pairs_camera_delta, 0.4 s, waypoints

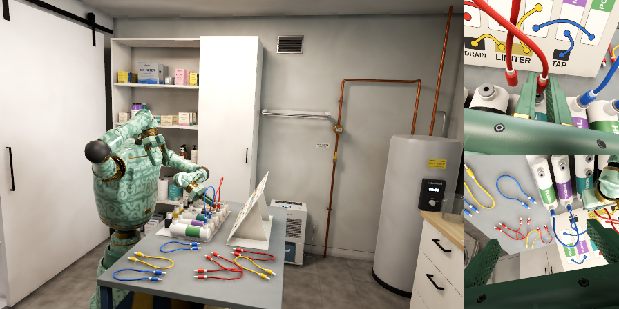R -330 30 1379, 36 93 3, 31 -15 94, 110. L -97 252 1516, 80 57 -17, -31 15 -94, 13. Base. Camera 642, 4 -98 -17

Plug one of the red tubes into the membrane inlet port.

R: position x=+0 y=+0 z=+0 | L: position x=+1 y=+14 z=+0 rotation rx=-0.1 ry=+0.1 rz=-0.4 grip=-13
